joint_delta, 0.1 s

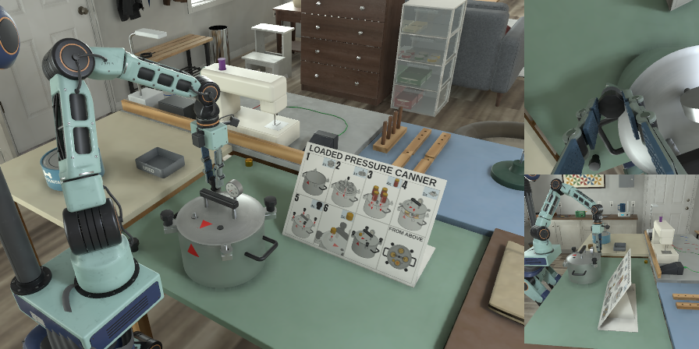R joints -56 30 -68 110 32 61 165, 462 23 956, 0 0 -100, -18 -98 0, 34. Torso joints 300. Base. Camera -410 -775 1692, 69 49 -53, 56 -83 -4

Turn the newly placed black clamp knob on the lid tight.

R455577406498592553569490 B500500500
